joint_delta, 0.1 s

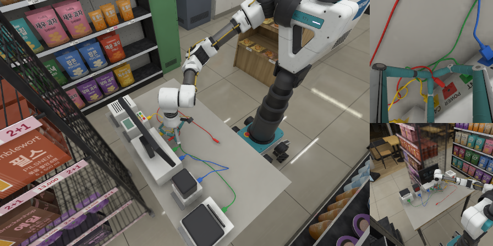R joints 55 23 -57 87 53 -100 34, 638 -117 17, 3 0 -100, 96 28 2, 1, tips 0 -5 165, 7 6 167, -7 2 166. Torso joints 339. Base. Camera 831 341 801, -30 -52 -80, -82 56 -6

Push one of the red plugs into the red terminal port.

R509492501476508502487499t500506497i492494495m508498496 B500500500
